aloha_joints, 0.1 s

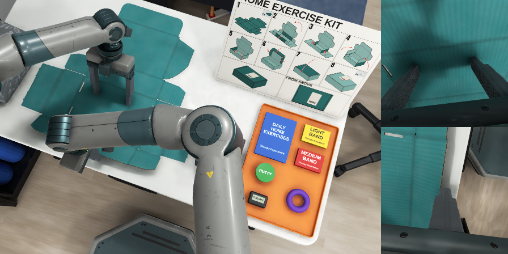R joints 87 -17 -109 91 -92 72 18, 396 228 791, -2 -1 -100, -100 0 2, 0. L joints 79 33 -100 71 101 -91 37, 598 268 759, -42 0 -91, 0 -100 0, 100. Torso joints 671. Base. Camera 317 -93 1767, 25 9 -96, 33 -94 0
[1.370, 0.573, -1.752, 1.238, 1.770, -1.582, 0.650, 0.78, 1.526, -0.298, -1.904, 1.583, -1.604, 1.252, 0.319, 0.00, 0.671, 0.000, 0.000, 0.000]

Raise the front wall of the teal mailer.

[1.356, 0.570, -1.756, 1.230, 1.768, -1.573, 0.645, 0.78, 1.554, -0.280, -1.883, 1.559, -1.594, 1.264, 0.275, 0.00, 0.670, 0.000, 0.000, 0.000]
